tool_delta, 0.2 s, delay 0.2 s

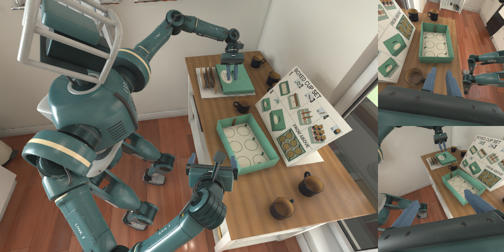R 73 525 287, 17 51 84, 99 -9 -14, 110. L 223 616 806, 2 66 -75, -100 0 -3, 24. Base. Camera 1616, 0 78 62, 100 0 0

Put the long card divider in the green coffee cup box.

R500500500 L500500500 B514568507
